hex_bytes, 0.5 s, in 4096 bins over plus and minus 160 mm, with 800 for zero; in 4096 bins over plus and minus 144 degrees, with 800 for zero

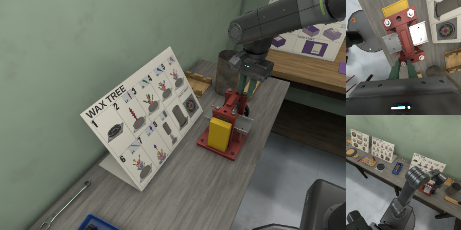R 219 444 560, 0 100 0, -69 0 73, 20. Camera 626, -3 69 72, 100 5 0

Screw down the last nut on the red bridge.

8058057F78047FE484D13
